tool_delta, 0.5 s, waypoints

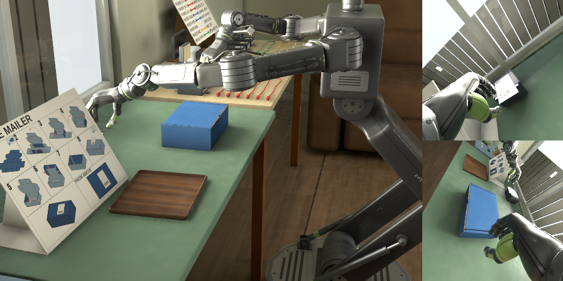R 16 565 2018, 0 100 1, -66 1 -75, 30, tips 15 25 124, 21 69 125, 4 69 125, -12 70 121, -27 72 109. L -333 591 1639, -30 95 9, 91 31 -27, 30, tips 15 -24 124, 21 -69 125, 4 -70 125, -12 -70 122, -27 -72 109. Base. Camera 727, 0 37 93, 100 1 0

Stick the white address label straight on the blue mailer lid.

R500500500500500500501t500500500i500500500m500499500r500500500l500500500 L516516536564505484500t500500500i500500500m500500500r500500500l500500500 B500500500
